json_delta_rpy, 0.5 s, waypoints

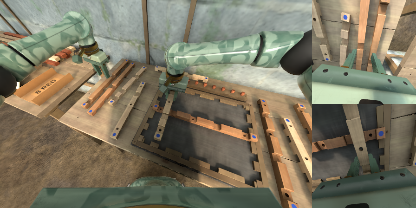R 507 -73 63, 2 -2 -100, 32 95 -1, 27. L 629 276 103, 0 0 -100, 45 89 0, 44. Base. Head 0 54. Camera 182 0 453, 59 0 -81, 0 -100 0

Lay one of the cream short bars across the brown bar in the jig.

{"right": {"position": {"x": -9.1, "y": 35.1, "z": -12.4}, "rotation": {"roll": 0.6, "pitch": 0.2, "yaw": -1.6}, "grip": 0.00}, "left": {"position": {"x": -0.2, "y": -0.2, "z": 0.4}, "rotation": {"roll": 0.1, "pitch": 0.1, "yaw": 0.1}}, "base": {"forward": 0.0, "left": -0.2, "turn_left": 0.0}, "head": {"pan": -0.1, "tilt": 0.1}}
